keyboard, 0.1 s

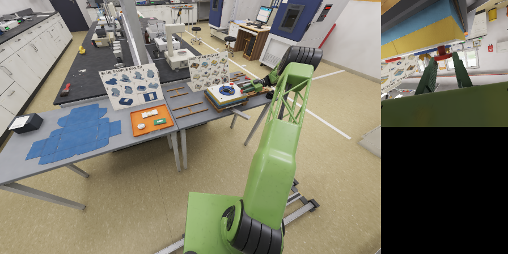R 415 578 902, -93 34 -11, 12 1 -99, 33. Base. Head 5 49. Camera 704, 0 75 66, 100 0 0

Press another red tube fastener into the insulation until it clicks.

> f4 x10
